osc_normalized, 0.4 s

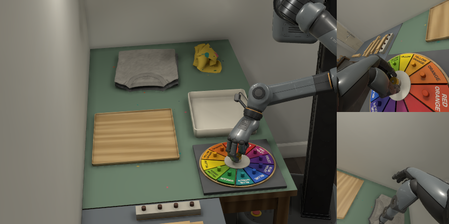R 589 91 488, 0 0 -100, 100 0 0, 96, tips 17 -13 122, 29 106 123, 6 107 125, -18 107 121. L 220 485 54, 0 0 -100, -48 -88 0, 22, tips 18 -26 124, 25 -64 125, 6 -66 125, -13 -41 57. Base. Camera 129 2055 1189, 17 -83 -52, -98 -18 -3

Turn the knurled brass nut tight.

[0.000, 0.000, 0.000, 0.000, 0.000, 0.000, -1.00, 0.000, 0.000, 0.000, 0.000, 0.000, 0.000, 0.000, 0.000, 0.000, 0.000, 0.000, 0.000, -0.001, -0.002, -0.001, 0.000, 0.000, 0.000, 0.28, -0.006, 0.047, 0.001, 0.008, -0.059, 0.003, 0.000, -0.050, -0.004, -0.001, 0.008, 0.022, -0.001, 0.000, 0.001]
